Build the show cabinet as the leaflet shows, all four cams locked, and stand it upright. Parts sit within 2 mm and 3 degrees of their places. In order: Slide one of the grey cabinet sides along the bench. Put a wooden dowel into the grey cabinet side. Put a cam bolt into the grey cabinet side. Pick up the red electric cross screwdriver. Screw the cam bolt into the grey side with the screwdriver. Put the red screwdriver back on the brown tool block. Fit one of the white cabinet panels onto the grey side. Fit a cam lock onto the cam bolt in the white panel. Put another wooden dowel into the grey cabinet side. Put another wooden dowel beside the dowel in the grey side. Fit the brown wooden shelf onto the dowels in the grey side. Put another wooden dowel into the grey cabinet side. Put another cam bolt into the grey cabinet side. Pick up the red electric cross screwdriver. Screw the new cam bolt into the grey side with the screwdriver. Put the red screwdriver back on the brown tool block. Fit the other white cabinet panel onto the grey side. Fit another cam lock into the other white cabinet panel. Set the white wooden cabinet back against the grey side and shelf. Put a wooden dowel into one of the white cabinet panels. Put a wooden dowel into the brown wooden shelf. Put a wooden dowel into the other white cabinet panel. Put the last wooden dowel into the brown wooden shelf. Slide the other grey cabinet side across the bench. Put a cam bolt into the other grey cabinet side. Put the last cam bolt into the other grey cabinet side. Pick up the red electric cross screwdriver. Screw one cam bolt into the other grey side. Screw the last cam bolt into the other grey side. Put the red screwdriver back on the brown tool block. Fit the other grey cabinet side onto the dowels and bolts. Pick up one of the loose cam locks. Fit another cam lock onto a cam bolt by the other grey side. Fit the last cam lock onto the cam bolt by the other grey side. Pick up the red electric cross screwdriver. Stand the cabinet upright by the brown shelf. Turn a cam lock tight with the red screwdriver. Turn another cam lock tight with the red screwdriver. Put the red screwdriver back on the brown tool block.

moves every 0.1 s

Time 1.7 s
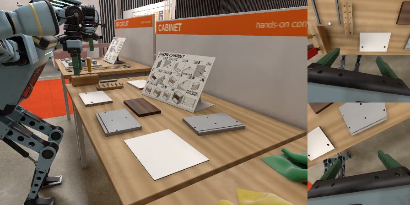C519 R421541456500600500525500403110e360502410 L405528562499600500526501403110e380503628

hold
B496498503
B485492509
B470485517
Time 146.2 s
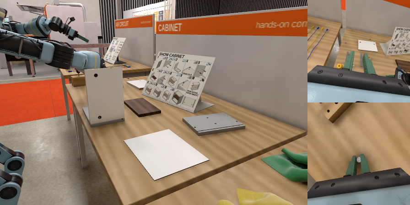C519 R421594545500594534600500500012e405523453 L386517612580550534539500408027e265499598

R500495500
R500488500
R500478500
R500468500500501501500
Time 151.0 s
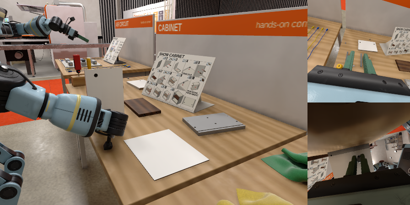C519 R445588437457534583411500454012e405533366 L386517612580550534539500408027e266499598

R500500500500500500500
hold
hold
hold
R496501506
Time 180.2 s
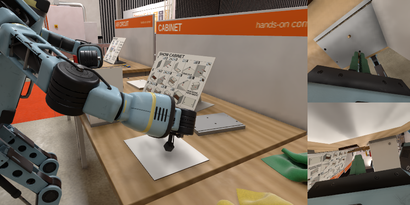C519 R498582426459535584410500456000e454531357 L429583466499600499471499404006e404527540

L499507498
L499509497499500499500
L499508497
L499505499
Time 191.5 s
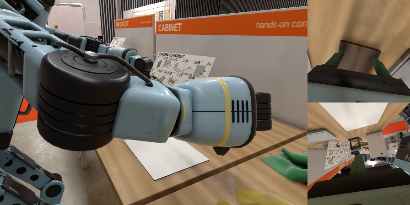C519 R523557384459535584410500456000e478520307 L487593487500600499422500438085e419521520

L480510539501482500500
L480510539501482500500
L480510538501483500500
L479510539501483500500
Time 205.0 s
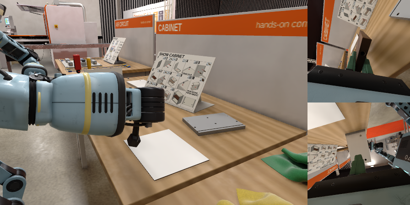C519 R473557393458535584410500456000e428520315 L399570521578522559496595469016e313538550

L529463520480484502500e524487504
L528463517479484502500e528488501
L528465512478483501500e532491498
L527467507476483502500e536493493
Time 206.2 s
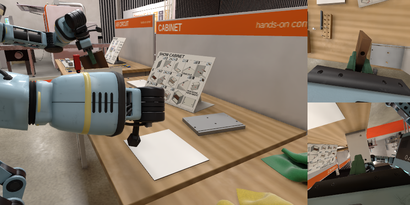C519 R473557393458535584410500455000e428520315 L423539506518595526536519409016e358515541

L489493448478489511500e518479490
L486491451481492511500e513478492
L487492464486495509500e508480496
L491496478492497506500e503484500
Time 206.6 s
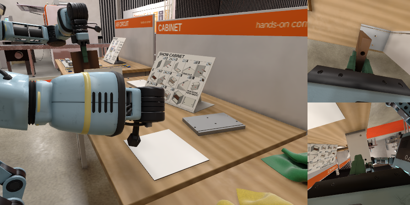C519 R473557393458535584410500456000e428520315 L418535488503600504544502410016e365506537

L495499490496498503500e501492501
hold
hold
hold
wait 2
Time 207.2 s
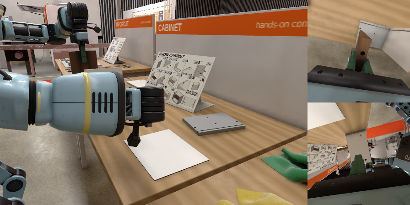C519 R473557393458535584410500456000e428520315 L417535486501600501546500411016e365505538

L500500500
L500501500
hold
hold
hold
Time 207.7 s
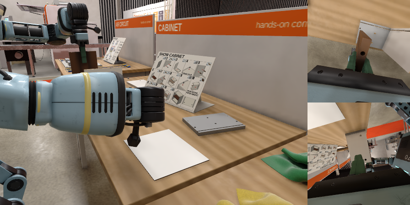C519 R473557393458535584410500456000e428520315 L417536486501600501546500411016e365505538

B501498500
B503492500
B506484500
B509477499
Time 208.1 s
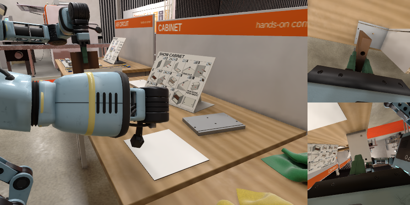C519 R475556391458535584410500456000e430520313 L419536484501600500546500411016e367505536

B511472499
B512469499
B512469499
B511472499
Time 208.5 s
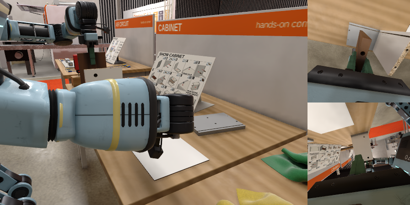C519 R487557380459535584410500456000e440520304 L432536473501600501545500411016e378505526

B508478500
B505486500
L498499501 B502494500
hold
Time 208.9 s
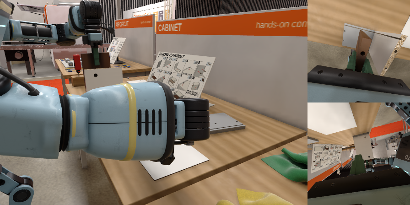C519 R492557376459535584410500456000e446520299 L436536469501600501545500411016e384505521

hold
hold
hold
hold
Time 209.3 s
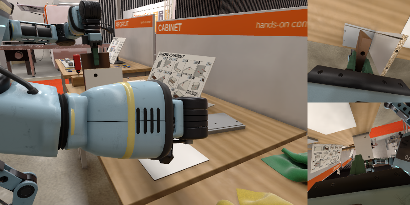C519 R491557377459535584410500456000e446520299 L436536470501600501545500411016e384505522

hold
hold
R498498499501498496500 L500504500
R496495498502495491500 L500509500e497499503
R493491496503491484500 L499511501e496496504
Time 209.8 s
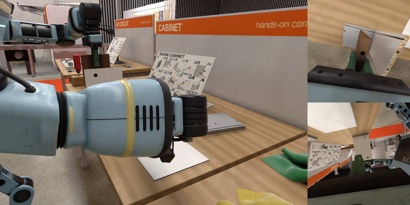C519 R491556376458537583412506453000e445520298 L436538470501600501545500411016e383505522

R491488494505487477500 L499509501e496496505
R490486493506484473500 L499505501e498498502
R489486493506483472500 L500501500
R489484492506483471500
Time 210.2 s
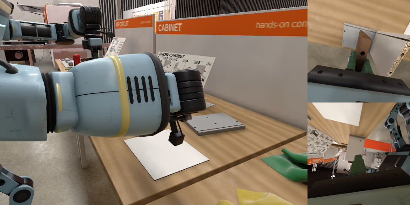C519 R487550374456546577433541438000e443515294 L436540470501600501545500411016e382504523

R489487492506483472500
R490486493506484472500
R489488493506484472500
R490490493506483471500
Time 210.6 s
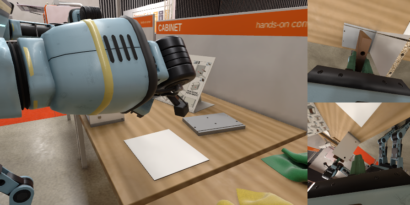C519 R482544370460557571473567431000e439509289 L436541470501600501545500411016e382504523

R490491493507483471500
R490491494507483472500
R491491494506483472500
R491492494506483471500
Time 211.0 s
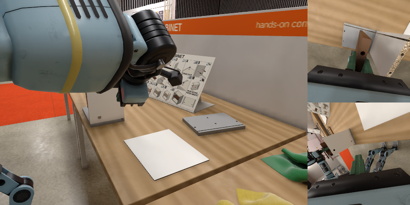C519 R478540368468566568522575438000e434501283 L436541470501600501545500411016e382504523

R491493493506484471500
R491494493506484472500
R491495494507483472500e481475491
R492496495507483471500e479478491
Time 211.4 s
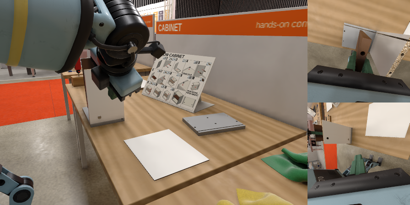C519 R474538365481570569565561456000e426489278 L435541470501600501545500411016e382504523

R492496495506483471500
R491497494506483471500
R490498494506483472500
R491497495506484473500
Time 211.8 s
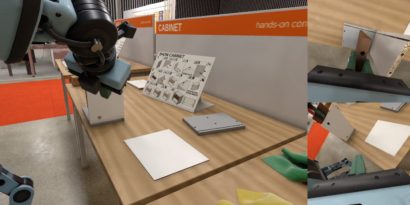C519 R470536362493569572594530481000e416481275 L436541470501600501545500411016e382504523

R492497496506485474500
R494498496505489480500
R496499497503493488500
R499500499501497495500
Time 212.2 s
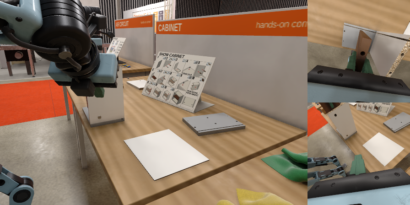C519 R468535361500565576600501498000e409479273 L435541470501600501545500411016e382504523

R500500500
hold
R499500500500500500500
hold
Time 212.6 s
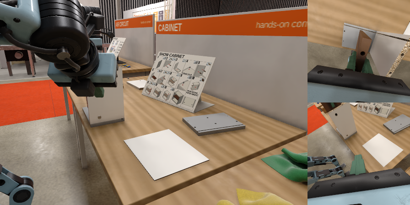C519 R468536361501564577600500499000e409479273 L436541470501600501545500411016e382504523

R500500500
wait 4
L499499500
L499498500
hold
hold
hold
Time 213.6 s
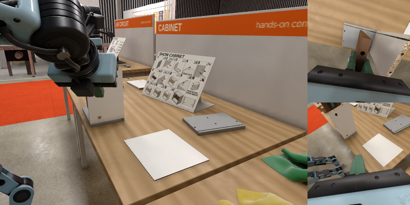C519 R468536361501564577600500499000e409479273 L435540470501600501545500411016e382504523

L500503495499499501500e502495499
L501507491498499502500e503492498
L501505493e503494498
Le501497500
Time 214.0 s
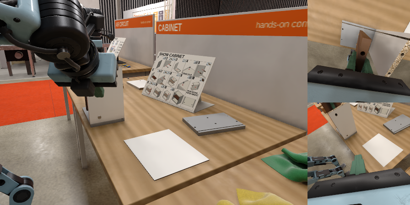C519 R468535361501564577600500499000e409479273 L436542468499600499546500411016e383502522

hold
hold
L499503500
L499507500
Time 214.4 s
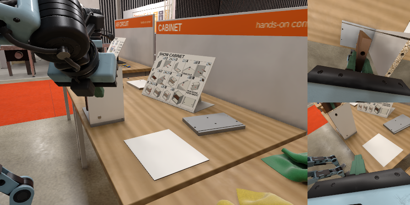C519 R468535361501564577600500499000e409479273 L435543467499600499546499411016e383502523

L500511500
L500512500
L500513500
L500514500500499500500
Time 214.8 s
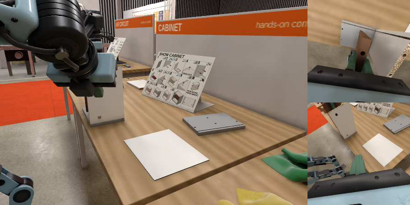C519 R467535361501564577600500499000e409479273 L435544467499600499546500411016e383503523

hold
hold
L499510501
L499506501
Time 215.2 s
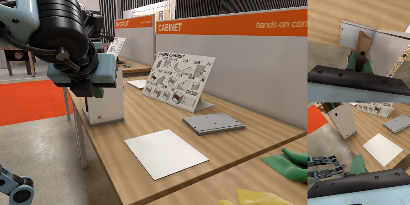C519 R467536361501564577600500499000e409479273 L435544467500600500546500411016e383503523

L499499501
L500492500500500501500e500488501
L500487500e501482500
L500488499e500484500
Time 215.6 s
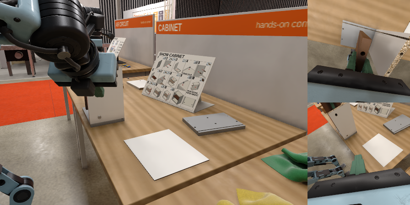C519 R468535361501564577600500499000e409479273 L435542468499600499547500412016e383499523

Le499492501
L500498500
hold
hold
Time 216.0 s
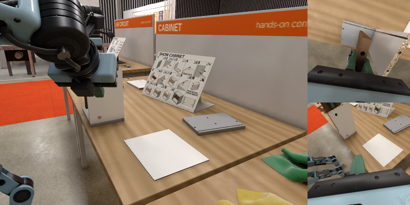C519 R468535361501564577600500499000e409479273 L435540467499600499547500412016e383497523

hold
L499499502
L499499504
L499499506
L499499505
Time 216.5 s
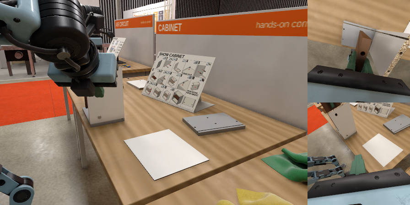C519 R468535361501564577600500499000e409479273 L435540468499600499546500411016e382497524

L499499503
hold
hold
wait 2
L500505498499500499500
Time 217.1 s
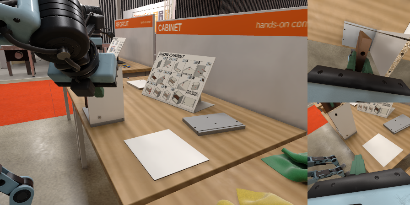C519 R468535361501564577600500499000e409479273 L435540470499600499547500412016e382497524

L501510497499501498500
L501508498
L500502499
hold
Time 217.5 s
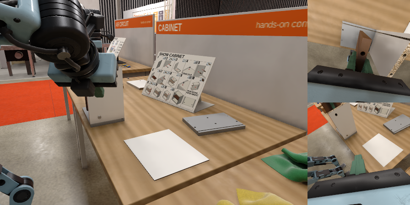C519 R468535361501564577600500499000e409479273 L435543469500600499546498411016e381499524

hold
L500503500
L500507500
L500511500500500501500
L499513500
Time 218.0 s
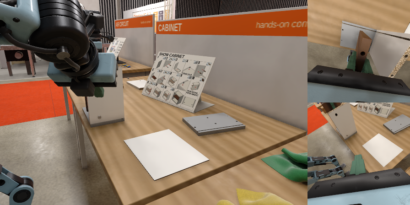C519 R468535361501564577600500499000e409479273 L435544469500600498546498411016e381500524

L499515500
hold
hold
hold
L499510501
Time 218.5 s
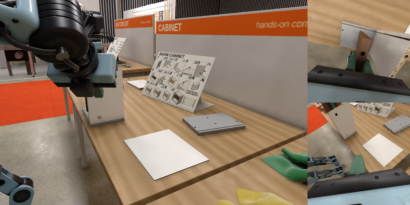C519 R467536361501564577600500499000e409479273 L435545469500600499546499411016e382500524

L499506500
L499499500
L499492500499500501500
L499488500
